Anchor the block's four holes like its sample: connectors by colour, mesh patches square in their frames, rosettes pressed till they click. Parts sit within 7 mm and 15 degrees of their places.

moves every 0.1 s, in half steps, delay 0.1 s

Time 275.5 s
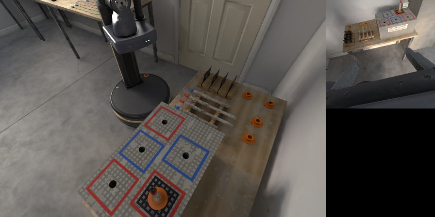C552 R402541426560557443439487422110e437481497

hold
B504499500
B515497500
B529494500
B541492500
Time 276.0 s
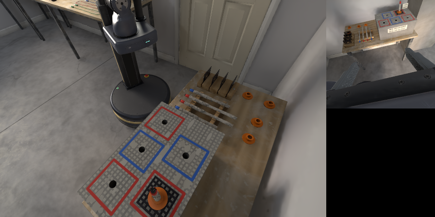C552 R403541422560557443439487422110e438481494

B551490500
B555489500
B558488501
B554488501
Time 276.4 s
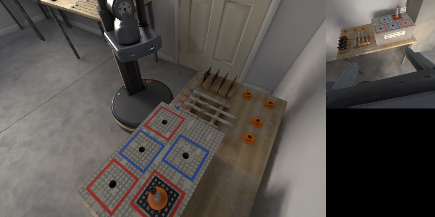C552 R411541400560557443439487422110e445481474

B548490500
B539492500
B526495500
B512497500
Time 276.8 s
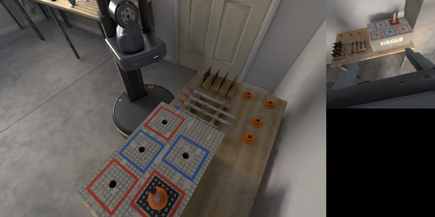C552 R417541380560557444439487422110e452481453

hold
hold
hold
hold
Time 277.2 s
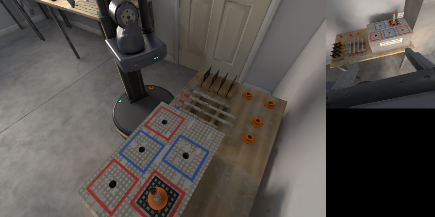C552 R417541379560557444439487422110e453481450

R508510492498500506460
R520522483496498512460
R537538471493498524460
R549554459489496534460
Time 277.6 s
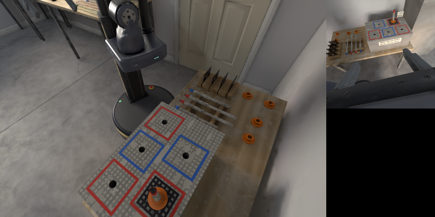C552 R420545376556560443441481422096e454481451

R559566452485494544460
R565574450481490553460
R567576456482484559461
R563576464482478565500
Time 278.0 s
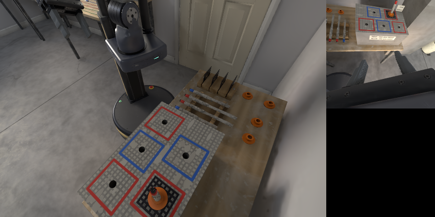C552 R434560366537570438458453422060e460482459

R557570472484470568500
R554564481486462566500
R550562487488454566500
R546558491488450566500
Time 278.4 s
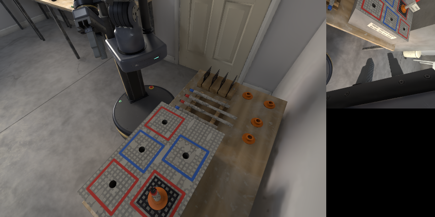C552 R446575360516576437508435424034e455482465

R546552495490446562500
R548552497492442558500
R546552499489440554500
R548550499487440552500
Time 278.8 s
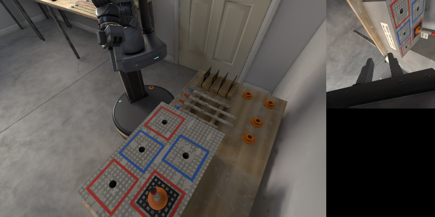C552 R456587359507576435565447446034e450481456

R548546501487442544500
R550544505489444538500
R554546507489442532500
R558548508491440530500
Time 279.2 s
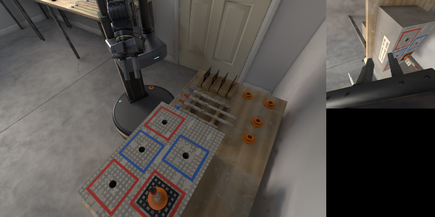C552 R467598360512573432595472486034e452481441

R564554512493436526500
R568558514493434522500
R572564516494434518500
R577570518496432516500
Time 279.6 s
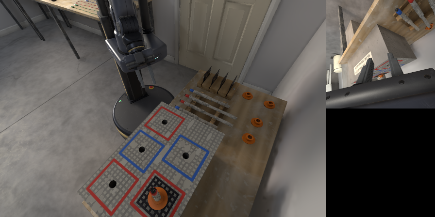C552 R481610362530573438593491535034e457485423

R576574516498436512500
R574578510498442508500
R570578500498454504500
R558572490500470502500
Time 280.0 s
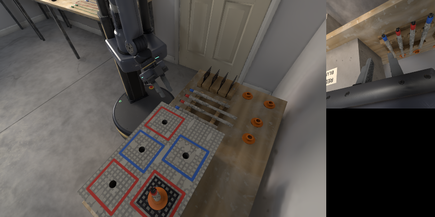C552 R498627365549575456567500574034e466497400

R540556487500484500500
R522536487
R510514492
R502502496500502500500
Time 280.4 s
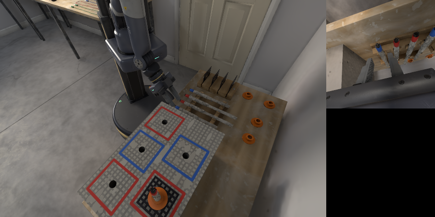C552 R506637362553575461559500581034e474509388

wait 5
R498498502
hold
hold
R508518494
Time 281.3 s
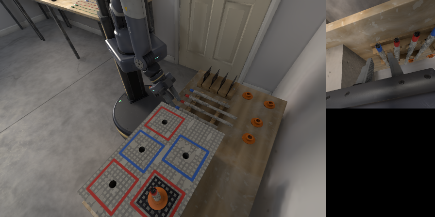C552 R506637362553575461560500580034e475509388

R518538488
R524546485
R524542485
R518532488
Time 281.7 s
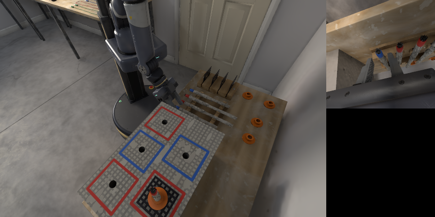C552 R510644360553575461560500580034e479516383

R512518492
R504508496
hold
hold
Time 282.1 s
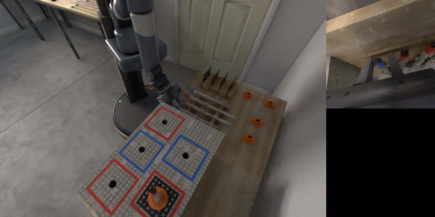C552 R513649357553575461560500580034e482521380

hold
R500498500500500500466
hold
hold
hold
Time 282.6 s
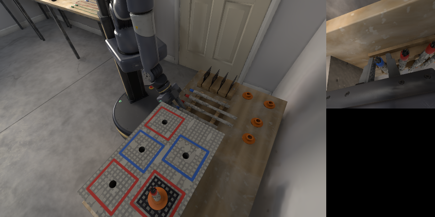C552 R513649357553575461560500580022e482521380

hold
hold
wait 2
R498494502
R498484500
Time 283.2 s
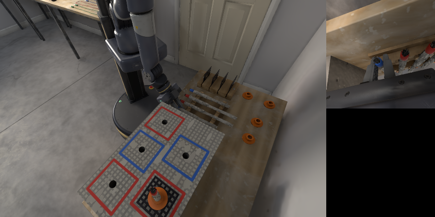C552 R513649357553575461560500580014e482521380

R500462500498500500500
R500438496496498502500
R502414482484490508500
R505396464470482515500
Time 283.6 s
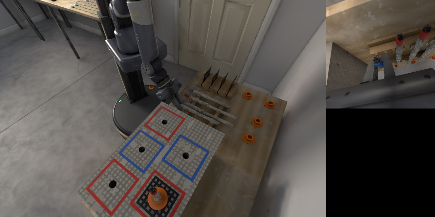C552 R513636355552575458557506582014e478509389

R509390446459472525500
R508390430451466535500
R506392418449464541500
R504396414449464547500
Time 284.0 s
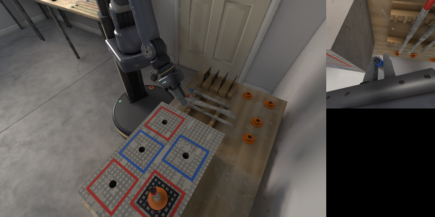C552 R514615343546571447534541585014e474497402

R500400410455466555500
R496402408462468559500
R492408412468470559500
R490414420475470557500
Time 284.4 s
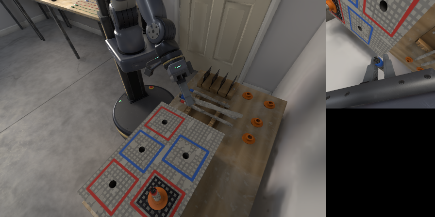C552 R514594323532570435488570570014e470491411

R490414422480468559500
R490414420480462563500
R488420422480458567500
R488428430480456569500
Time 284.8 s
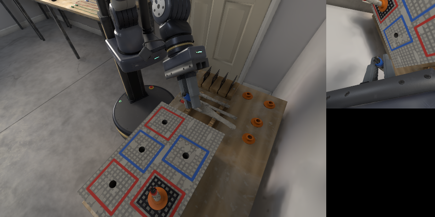C552 R512576306517571431440563550014e470491411

R488434434482454573500
R486442438486454574500
R487460448488460568500
R489484460491468556500
